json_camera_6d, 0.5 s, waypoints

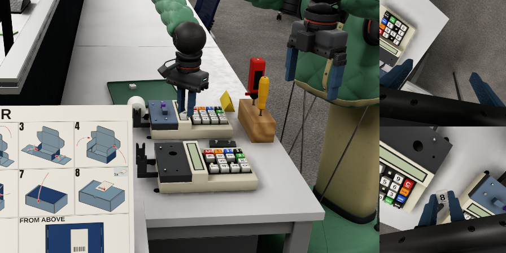R -11 -46 1427, -5 90 44, -82 -29 50, 21. L 250 -88 1049, -5 90 43, 55 38 -74, 110. Base. Camera 711, 5 -90 -43
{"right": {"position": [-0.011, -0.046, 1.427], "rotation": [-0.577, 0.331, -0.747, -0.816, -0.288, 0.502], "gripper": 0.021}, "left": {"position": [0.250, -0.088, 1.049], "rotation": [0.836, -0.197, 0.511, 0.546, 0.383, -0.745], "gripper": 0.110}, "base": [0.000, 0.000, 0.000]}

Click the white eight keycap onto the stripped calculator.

{"right": {"position": [0.050, 0.018, 1.344], "rotation": [-0.924, 0.121, -0.364, -0.380, -0.416, 0.826], "gripper": 0.000}, "left": {"position": [0.250, -0.088, 1.049], "rotation": [0.836, -0.198, 0.511, 0.546, 0.384, -0.745], "gripper": 0.110}, "base": [0.000, 0.000, 0.000]}
